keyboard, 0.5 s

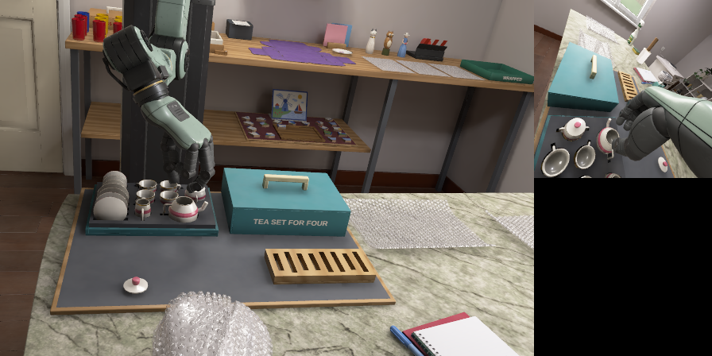R -100 444 879, 0 100 2, 93 0 -38, 26, tips 19 33 149, 30 79 150, 8 79 150, -13 48 80. Base. Camera 557, 6 43 90, 99 -14 0

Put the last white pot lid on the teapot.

> a20 f2 s104 e15 x1
